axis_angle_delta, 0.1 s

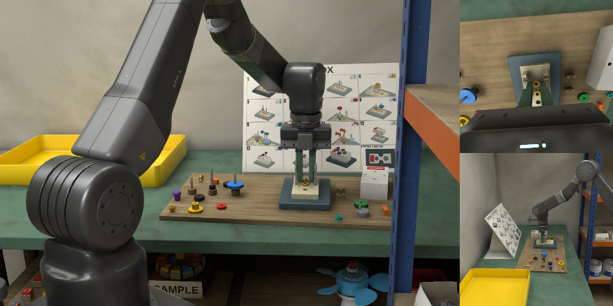R 648 7 55, 0 0 -100, 49 -87 0, 14. Base. Camera -322 -582 467, 73 61 -30, 63 -77 -4

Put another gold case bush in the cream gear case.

position: 0.1 0.0 -0.1; rotation: 0.37 0.93 0.02 0.1; gripper: 2.9
base: 0.0 0.0 0.0
